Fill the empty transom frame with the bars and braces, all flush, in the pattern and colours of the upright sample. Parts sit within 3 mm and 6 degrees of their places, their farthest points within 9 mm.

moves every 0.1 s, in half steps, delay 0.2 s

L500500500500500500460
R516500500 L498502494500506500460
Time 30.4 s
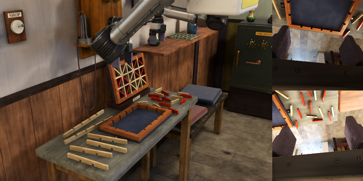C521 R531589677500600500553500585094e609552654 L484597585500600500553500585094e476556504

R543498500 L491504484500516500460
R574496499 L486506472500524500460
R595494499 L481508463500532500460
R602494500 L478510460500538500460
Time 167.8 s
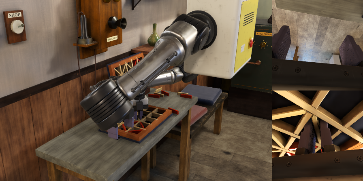C521 R502665581500600500597500523011e568618629 L486638499501600501552499585094e481576418

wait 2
R500476500
R504456502500498500500
R527462516500492500500
R556482530500484500500
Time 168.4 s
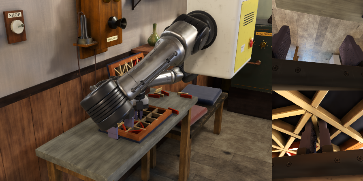C521 R502663581500600500597500523011e568617629 L486638499501600501552499585094e481576418

R582496545500476500500e566482562
R595500550500472500500
R596500551500472500500
R595500550500472500500
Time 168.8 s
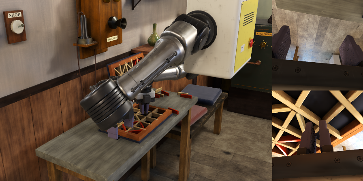C521 R512658587500600500594500534011e576615638 L486638499501600501552499585094e481576418

R595502550501470499500
R595502550500472497500
R588504548499474499500e581450546
R577508541500476500500e571450538
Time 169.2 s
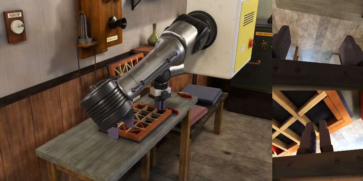C521 R533658598499600500585500553011e595608651 L486638499501600501552499585094e481576418

R556512530500482500500
R534516518500488500500
R515512508500494500500
hold
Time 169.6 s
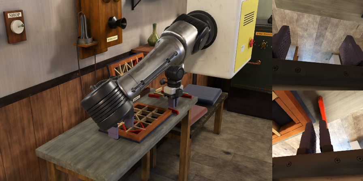C521 R549660607500600500575500567011e610599658 L486638499501600501552499585094e481576418

hold
hold
R497504503500500500513
R494508505
R493510507
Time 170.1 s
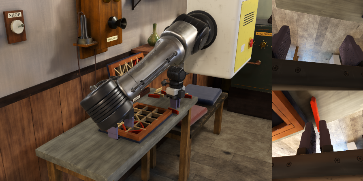C521 R551661608500600500573500569011e613598659 L486638499501600501552499585094e481576418

R494510505500498500500
R494510505
R495512507
R497516505
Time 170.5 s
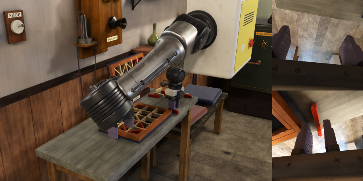C521 R550663609500600500572500569024e612598659 L486638499501600501552499585094e481576418

R499518501
R500512497
R501506499
hold
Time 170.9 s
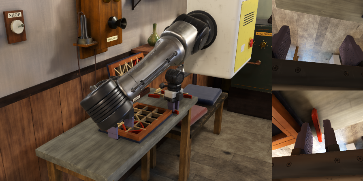C521 R549666610500600500572500569024e612599658 L486638499501600501552499585094e481576418

hold
R500500500500500500476
hold
hold
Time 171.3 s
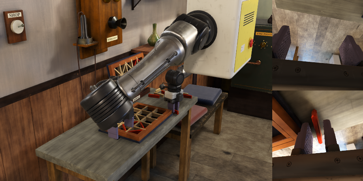C521 R549667610500600500572500569024e612599658 L486638499501600501552499585094e481576418

hold
hold
hold
hold
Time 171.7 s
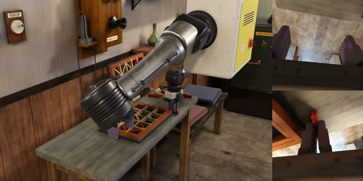C521 R549667610500600500572500569007e612599658 L486638499501600501552499585094e481576418

hold
R500470500
R494442500500502500500
R470442497500510500500
R440460492500518500500
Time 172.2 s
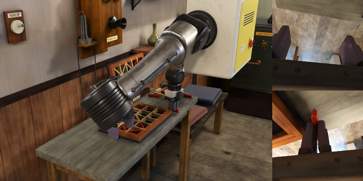C521 R549663609500600500572500569007e612599658 L486638499501600501552499585094e481576418

R410478486500526500500
R395490484500530500500e408532475
R389498483500530500500e403530469
R389500483500530500500
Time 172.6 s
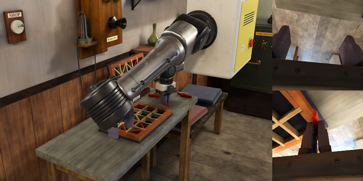C521 R535655607500600500582500558007e603601657 L486638499501600500552499585094e481576418

R389500483500530500500
R392502484500530500500
R405508486501528501500
R423514488501522501500
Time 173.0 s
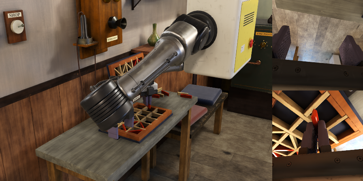C521 R511655604501600500592499538007e582607649 L486638499501600500552499585094e481576418

R454518493501514501500
R479516497500508500500
R494510500500504500500
hold
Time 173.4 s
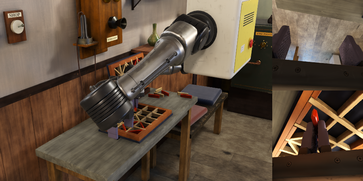C521 R497658602500600500597500524007e569609641 L485638499501600500552499585094e481576418

R500502500
hold
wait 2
R501504501498500507500
R501506501496500511500
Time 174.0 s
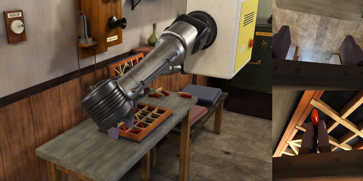C521 R497659602500600500597500523007e569610640 L486638499501600501552499585094e481576418

R503508500
R500510500500500503500
R497518500
R500526500
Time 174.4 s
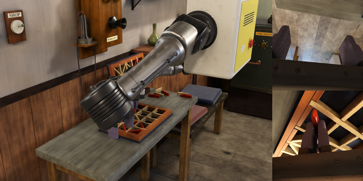C521 R497660602496600499597505523007e571611641 L486638499501600501552499585094e481576418

R503530500e500502497
R503526500
hold
R501504501
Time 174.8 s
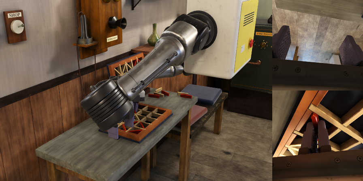C521 R497664602495600499597505523007e572611640 L486638499501600501552499585094e481576418

hold
hold
R500502500500500500510
R500502500500500500504
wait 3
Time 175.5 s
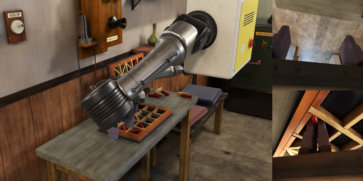C521 R497665602495600499597505523007e572611640 L486638499501600501552499585094e481576418

hold
hold
hold
R501476501
R503454503500498500500
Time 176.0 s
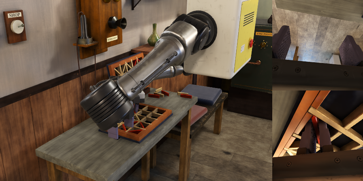C521 R497665602495600499597505523011e572611640 L486638499501600501552499585094e481576418

R510458523500488497500
R523480544500478497500
R534494563501470499500
R540500572501466499500
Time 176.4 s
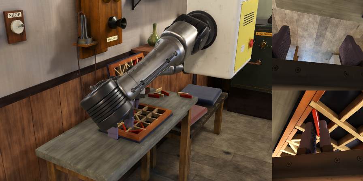C521 R498659604495600499596505527011e572609643 L485638499501600501552499585094e481576418

R539500575500464497500
R537498574499464499500e544462547
R539500575501464499500e544460544
R541500576501464499500
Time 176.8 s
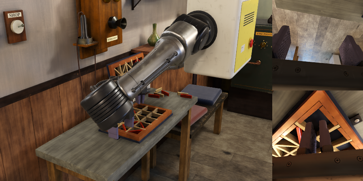C521 R506658618497600499587503549011e581603652 L486638499501600501552499585094e481576418

R539500575501464499500
R538500573501464499500
R539500575501462499500
R539500575501462499500
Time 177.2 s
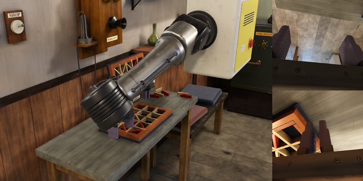C521 R514658634498600498571503570011e591595660 L486638499501600501552499585094e481576418

R539502575501464499500
R538502573501464499500
R534506569501466499500
R530508561501470499500
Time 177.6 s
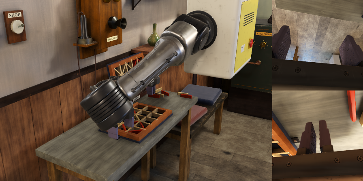C521 R522658650499600499549501587011e600589665 L486638499501600501552499585094e481576418

R523514544501478499500
R514516525501484499500
R506510510
hold
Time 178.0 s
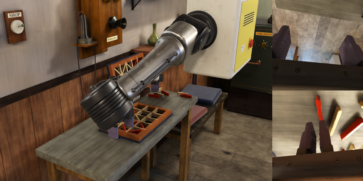C521 R529660663500600500530500596011e605585667 L486638499501600501552499585094e481576418

R500500500
hold
hold
hold
R496504501500502500513
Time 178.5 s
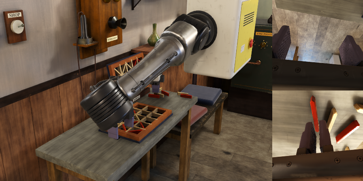C521 R530661664501600500526500596011e605585667 L486638499501600501552499585094e481576418

R493508501500504500500
R490510501500506500500
R490510501500506500500
R490510501500506500500
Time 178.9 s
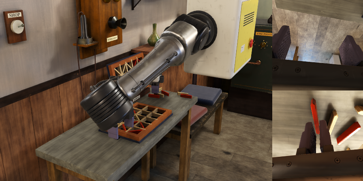C521 R529662664501600500528500596016e605585667 L486638499501600501552499585094e481576418

R492512499
R496520501501504501500e490504498
R499526501
R500516500500500500500
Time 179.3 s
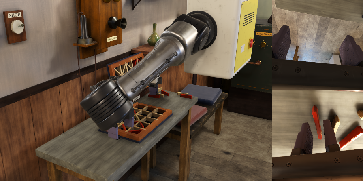C521 R527665664500600500532500595024e602587666 L486638499501600501552499585094e481576418

hold
R500500500
hold
R500500500500500500476
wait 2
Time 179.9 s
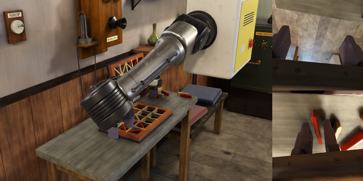C521 R527668664500600500532500595024e601588666 L486638499501600501552499585094e481576418

hold
hold
hold
hold
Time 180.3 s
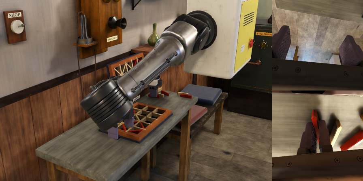C521 R527668664500600500532500595008e601588666 L486638499501600501552499585094e481576418

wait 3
R500470500
R499442496
R493442477500492500500
R486460448500486500500
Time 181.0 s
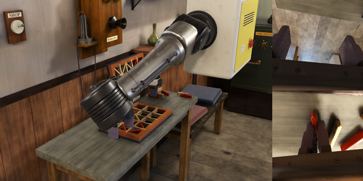C521 R527666664500600500532500595007e602587666 L486638499501600500552499585094e481576418

R479480417500482500500
R476492401500478500500
R475498396499476499500
R474498398497478500500
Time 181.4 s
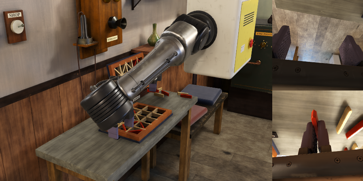C521 R524656654500600501524499597007e601585667 L486638499501600501552499585094e481576418

R474500398499478501500e450524480
R474502395500476500500e445524477
R474500395500476500500e441526472
R475500396500478500500
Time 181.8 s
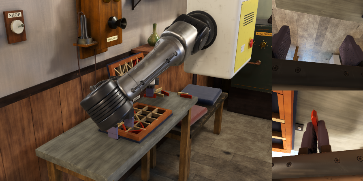C521 R519656632500600500507500600007e592591663 L486638499501600501552499585094e481576418

R476502398500478500500
R475504399500478500500
R477508411499480499500
R482512428500484500500
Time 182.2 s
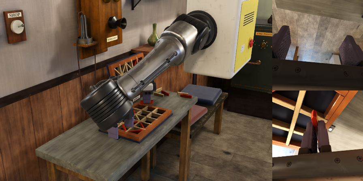C521 R513656610500600500490500599007e579597656 L486638499501600500552499585094e481576418

R490516455500490500500
R497516479500494500500
R498510494
hold
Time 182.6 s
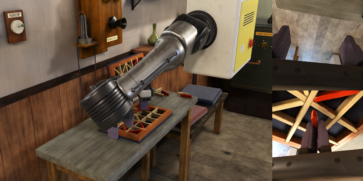C521 R509658595500600501478500598007e570602648 L485638499501600500552499585094e481576418

hold
hold
R503504500497500500500
R504508502494500500500
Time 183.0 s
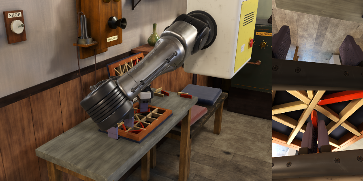C521 R509660594500600500477500597007e569603648 L486638499501600501552499585094e481576418

R503510503
R500510500
R499518499
R500528500
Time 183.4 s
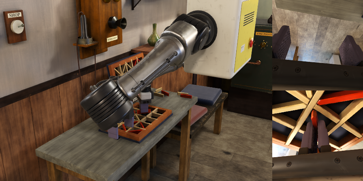C521 R510661594500600498477502597007e571603648 L486638499501600501552499585094e481576418

R503528500
R503522500
hold
R500504500
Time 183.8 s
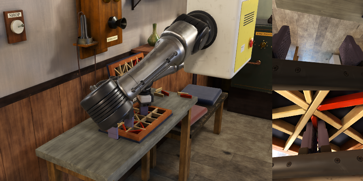C521 R510665594500600498477502597007e571604647 L486638499501600501552499585094e481576418

hold
hold
R500500500
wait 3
R500500500500500500510
R500500500500500500504
hold
hold
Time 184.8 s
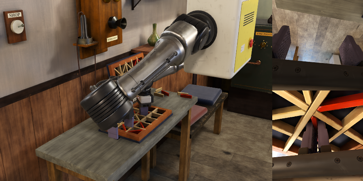C521 R510666594501600498477502597007e571605646 L486638499501600501552499585094e481576418

hold
hold
R500500500
hold
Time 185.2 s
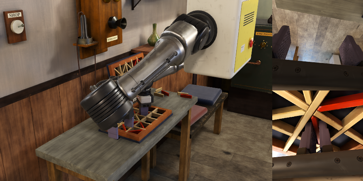C521 R510666594501600498477502597011e571605646 L486638499501600501552499585094e481576418

hold
R500476500
R502454506
R511458533500510500500
R522480561500520500500
R533494586501528499500
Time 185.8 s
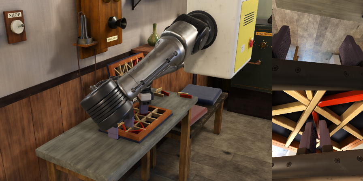C521 R510661594500600498477502597011e571603648 L486638499501600501552499585094e481576418

R537498596500532500500
R538500600500534500500
R536500601503534500500
R536500601503532500500e563466532
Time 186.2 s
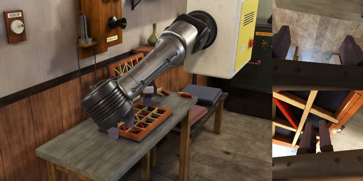C521 R516658610500600498496502600011e583599656 L486638499501600501552499585094e481576418

R538502600500532500500e561464529
R538500600500534500500e559466525
R537500599500534500500e555468520
R535500600501532499500
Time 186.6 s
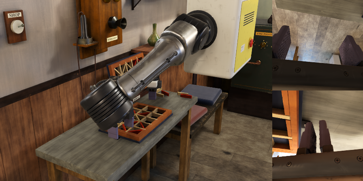C521 R524658632500600499520501598011e597592663 L486638499501600501552499585094e481576418

R535502600501532499500
R534504593500532500500
R533508583501528501500
R523512559503520500500
